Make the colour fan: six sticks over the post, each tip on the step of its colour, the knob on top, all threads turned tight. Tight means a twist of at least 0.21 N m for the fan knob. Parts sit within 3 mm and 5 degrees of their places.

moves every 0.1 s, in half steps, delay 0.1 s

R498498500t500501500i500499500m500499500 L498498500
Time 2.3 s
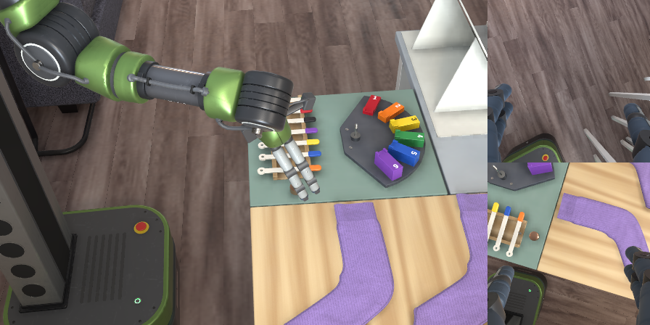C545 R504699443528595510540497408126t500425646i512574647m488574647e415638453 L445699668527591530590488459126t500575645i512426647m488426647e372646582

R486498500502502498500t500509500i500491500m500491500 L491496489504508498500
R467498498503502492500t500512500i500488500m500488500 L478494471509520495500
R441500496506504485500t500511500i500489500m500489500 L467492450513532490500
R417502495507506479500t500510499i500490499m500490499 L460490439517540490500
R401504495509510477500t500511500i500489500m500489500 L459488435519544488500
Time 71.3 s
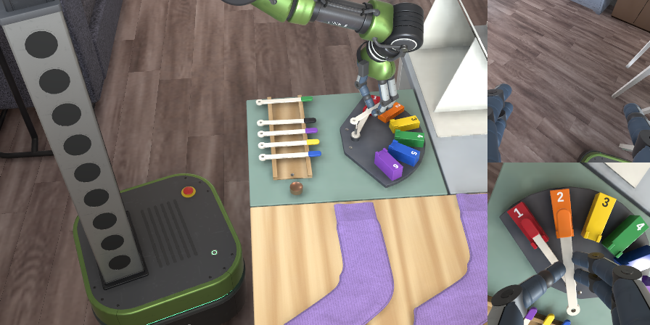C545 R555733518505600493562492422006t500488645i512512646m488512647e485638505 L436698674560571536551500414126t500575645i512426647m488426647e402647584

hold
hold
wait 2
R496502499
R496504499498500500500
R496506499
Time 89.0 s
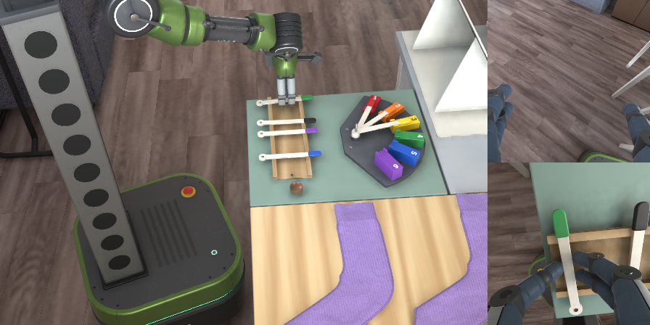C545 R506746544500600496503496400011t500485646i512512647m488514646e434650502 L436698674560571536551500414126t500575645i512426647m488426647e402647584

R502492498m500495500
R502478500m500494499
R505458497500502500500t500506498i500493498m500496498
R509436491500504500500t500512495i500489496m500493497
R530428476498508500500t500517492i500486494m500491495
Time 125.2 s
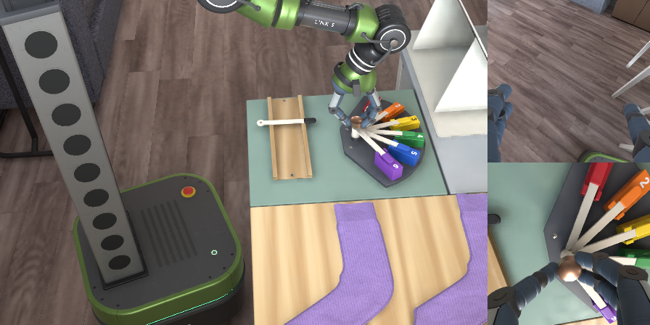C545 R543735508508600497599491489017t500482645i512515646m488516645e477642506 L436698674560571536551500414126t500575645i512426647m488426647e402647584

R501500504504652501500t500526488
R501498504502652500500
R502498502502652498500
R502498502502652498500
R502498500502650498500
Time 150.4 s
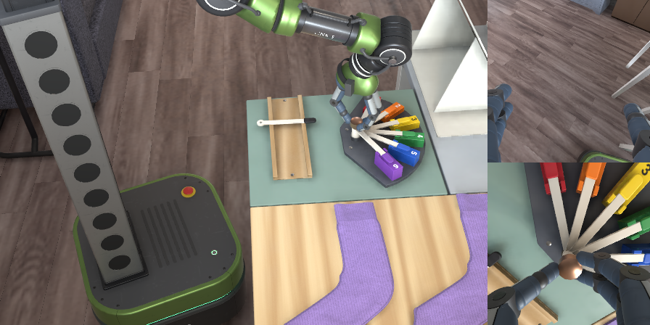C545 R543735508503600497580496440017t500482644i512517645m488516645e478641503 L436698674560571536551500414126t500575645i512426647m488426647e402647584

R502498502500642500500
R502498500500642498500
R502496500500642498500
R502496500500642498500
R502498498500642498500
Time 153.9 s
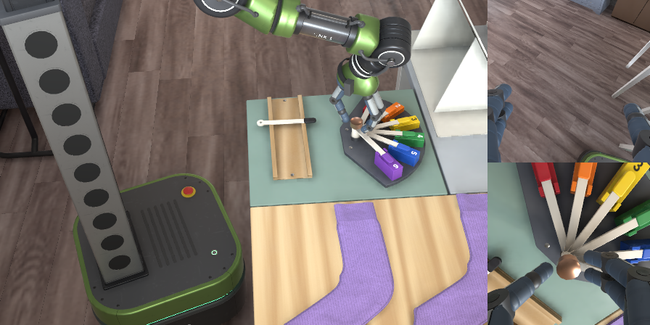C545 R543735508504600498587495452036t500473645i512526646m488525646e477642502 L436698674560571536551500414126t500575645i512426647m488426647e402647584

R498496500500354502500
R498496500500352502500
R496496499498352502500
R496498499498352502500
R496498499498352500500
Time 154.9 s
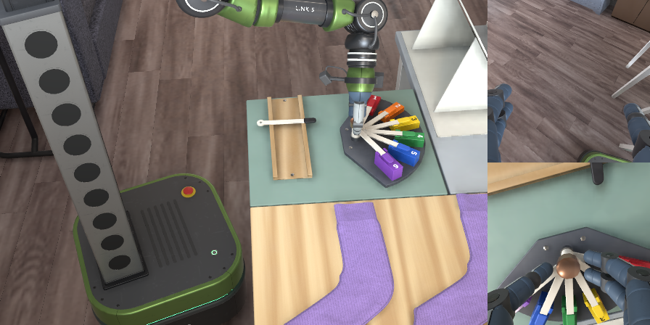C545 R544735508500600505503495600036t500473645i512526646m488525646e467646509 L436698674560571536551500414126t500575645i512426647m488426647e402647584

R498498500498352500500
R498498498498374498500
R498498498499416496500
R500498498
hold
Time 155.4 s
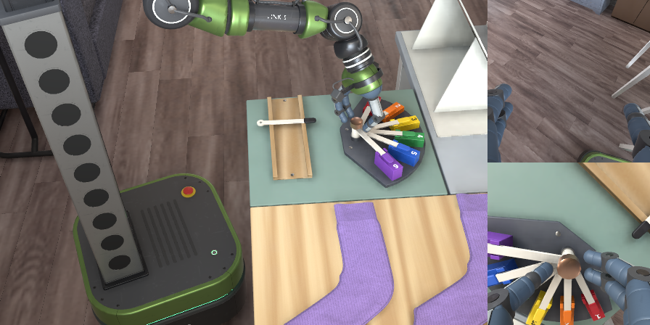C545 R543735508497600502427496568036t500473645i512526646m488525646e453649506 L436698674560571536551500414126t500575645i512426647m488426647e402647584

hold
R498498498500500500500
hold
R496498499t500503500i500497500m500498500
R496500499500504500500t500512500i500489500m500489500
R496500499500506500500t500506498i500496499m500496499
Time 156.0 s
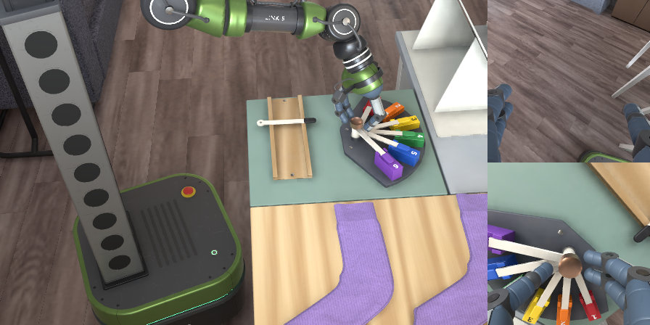C545 R544734508498600502425497566035t500473645i512526646m488525646e451649506 L436698674560571536551500414126t500575645i512426647m488426647e402647584

R498500500500514500500t500502500i500499500m500499500
R498498500500526500500t500499500i500496500m500496500
R498498500500562500500t500499501i500497501m500497501
R498498500500598500500
R498498500500626500500t500501500m500499500
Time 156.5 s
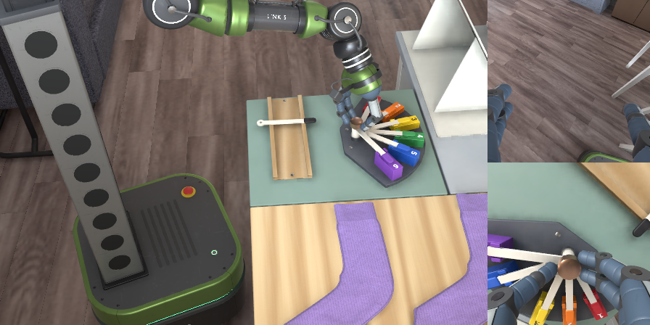C545 R543735508498600503435496576023t500478646i512518646m488519646e453649506 L436698674560571536551500414126t500575645i512426647m488426647e402647584

R498498498500640500500t500513495i500492497m500491497
R498498498498644500500t500524490i500484493m500484493
R498498498498646502500t500529485i500479490m500479490
R496496499498646502500t500527487m500480491
R496496499500646502500i500479491
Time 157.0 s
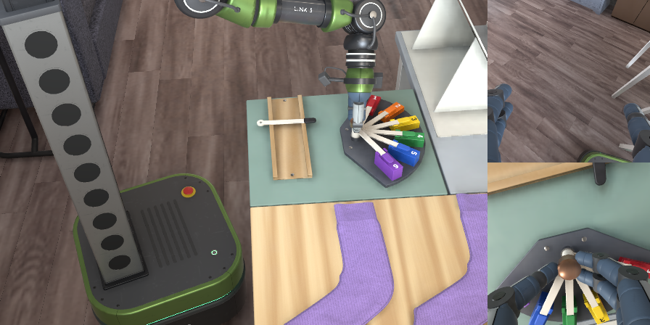C545 R543735508502600504522496597018t500481644i512516646m488516645e468645509 L436698674560571536551500414126t500575645i512426647m488426647e402647584

R496496501500646502500m500480492
R496496501500646502500
R498496502500646502500
R498496502500646502500
R498496502500646500500
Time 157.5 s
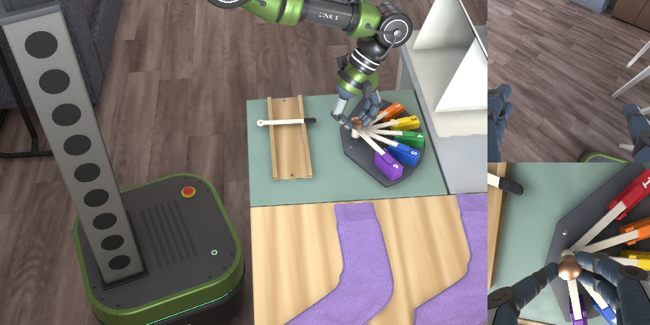C545 R543735508504600501594496533017t500481644i512516646m488516646e480640507 L436698674560571536551500414126t500575645i512426647m488426647e402647584

R498496502502646500500
R498496502502646500500
R500496502502646500500
R500496502502646500500
R500496500502648500500
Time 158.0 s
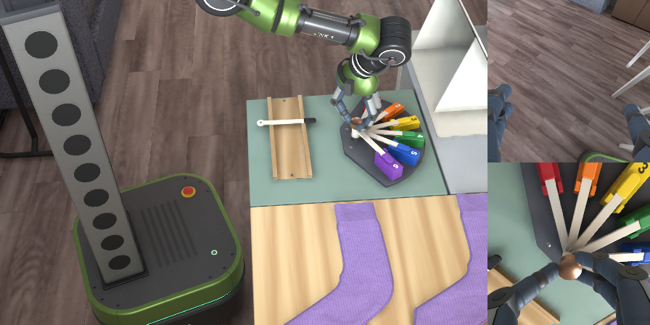C545 R543735509503600497578496438017t500481644i512516646m488516646e477642502 L436698674560571536551500414126t500575645i512426647m488426647e402647584

R498496500502648500500m500478490
R498496500502644500500
R498496502502620500500
R498496502502592498500
R498496502500568498500
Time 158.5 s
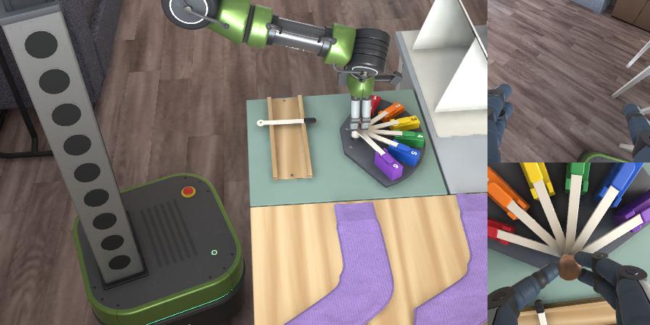C545 R543735509499600496492496400017t500481644i512515646m488516646e462647501 L436698674560571536551500414126t500575645i512426647m488426647e402647584

R498498500500476500500
hold
hold
hold
hold
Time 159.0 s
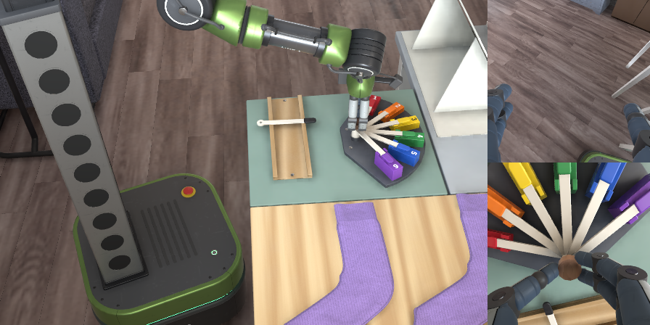C545 R543735509499600497488496401017t500481644i512516646m488516646e462647501 L436698674560571536551500414126t500575645i512426647m488426647e402647584

R498498498498512500500
R496496497498530498500
R497496495498542498500
R495496495500548498500
R495496495500550498500
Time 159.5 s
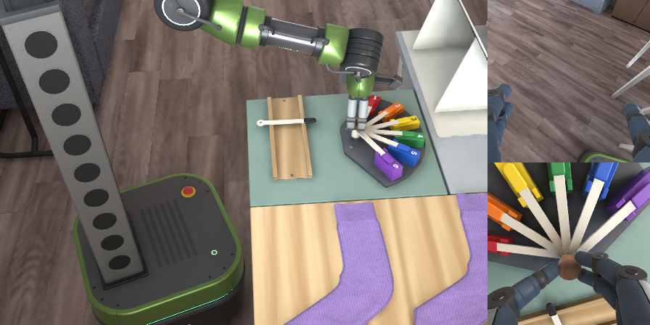C545 R543735508499600496478496403017t500481644i512515646m488516646e460648502 L436698674560571536551500414126t500575645i512426647m488426647e402647584

R495496495500550498500
R494496497500550500500
R492496497500550500500
R492496499500542500500
R492496499500532500500t500526488i500484492m500476489
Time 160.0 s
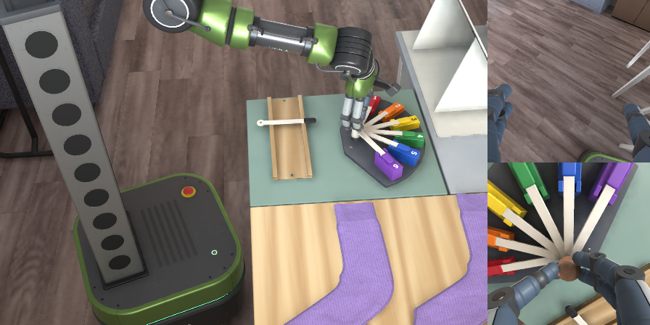C545 R544735508499600497447496415017t500481644i512512645m488517646e454649502 L436698674560571536552500414126t500575645i512426647m488426647e402647584

R490496500500524500500
R490496500500520500500i500487493m500475488
R490496502500520500500
R490496502500520500500
R490498502500530502500
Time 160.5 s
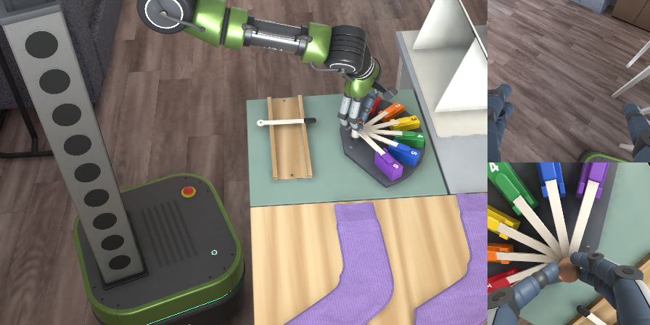C545 R544735508499600497433497426016t500481644i512510645m488518646e451649503 L437698674560571536551500414126t500575645i512426647m488426647e403647584

R490498502500536502500
R490496502500532500500
Ri500489495m500474487
hold
Ri500492496m500473487
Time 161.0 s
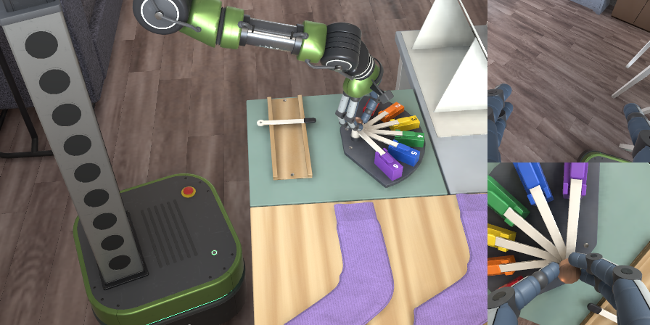C545 R544735507498600497421497439014t500482644i512508644m488518646e449649503 L437698674560571536551500414126t500575645i512426647m488426647e402647584

R489498506502502502500
hold
hold
hold
R487496506t500513495i500496498m500486494
R487496506500502502500t500501500i500500501m500499500
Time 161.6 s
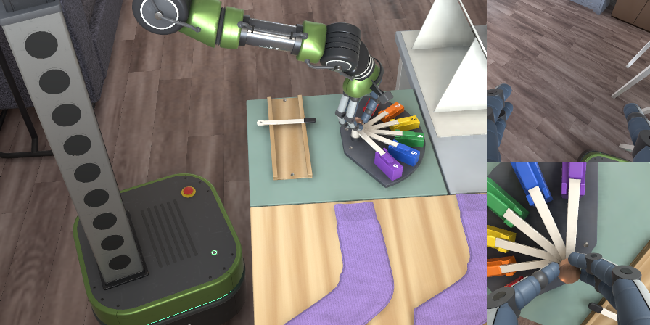C545 R544735507498600498420497440014t500482644i512508644m488518646e449649503 L437698674560571536551500414126t500575645i512426647m488426647e402647584

R487492506t500499500i500501500m500501500
R489488506t500498500i500502499m500502500
R491470505500502498500t500498499i500503499m500504500
R493452505501500492500t500493500i500512500m500508500
R498442502499500478500t500488500i500519501m500510500
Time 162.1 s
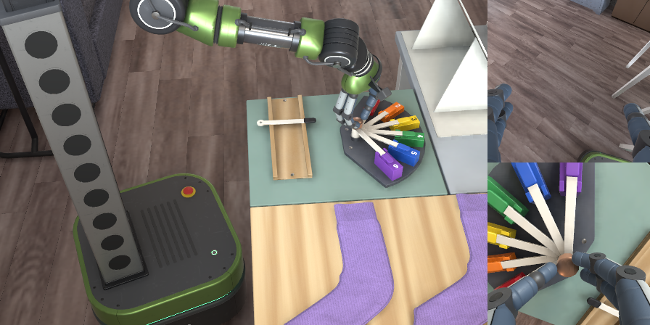C545 R543732508498600498420497441022t500478644i512512645m488521647e448649503 L436698674560571536552500414126t500575645i512426647m488426647e402647584

R500438500501500466500t500492501i500516502
R500440500501500458500
R502440498501500454500
R504440499502500452500
R506440499502500450500i500501500
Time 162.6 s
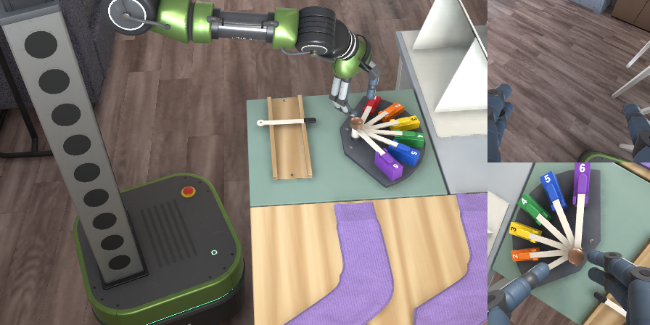C545 R544720508523597498422517440044t500468645i512529647m488530647e435650504 L436698674560571536551500414126t500575645i512426647m488426647e402647584

R508442499502500450500
R508444499502500452500
R508446499501500454500
R508450499501500456500
R504464499501502468500
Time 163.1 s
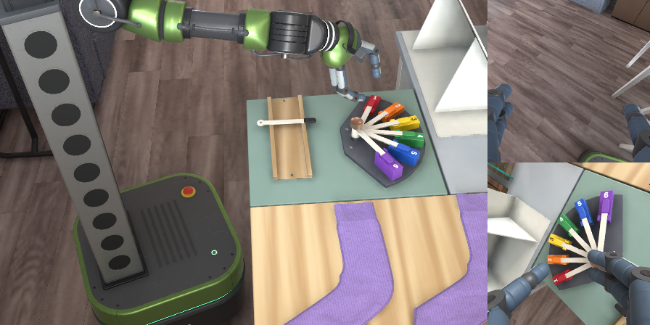C545 R547708508553585500432543440045t500468645i512530647m488530647e422648505 L436698674560571536551500414126t500575645i512426647m488426647e402647584

hold
R500490498
hold
hold
hold
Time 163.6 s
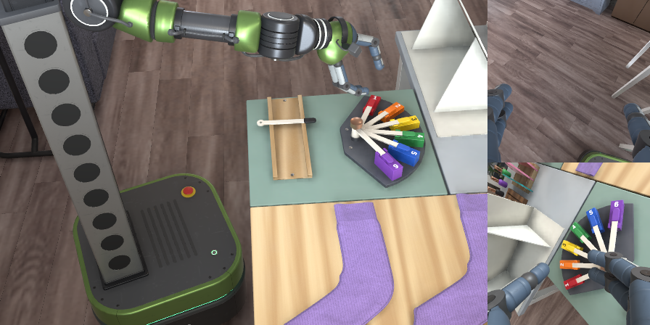C545 R548705508562578499436550441045t500468645i512530647m488530647e419648506 L436698674560571536551500414126t500575645i512426647m488426647e402647584

hold
hold
hold
hold
hold
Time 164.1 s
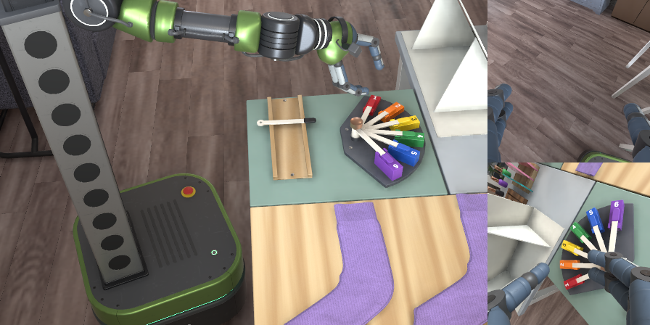C545 R548705508562578499436550441045t500468645i512530647m488530647e419648506 L436698674560571536551500414126t500575645i512426647m488426647e402647584

done
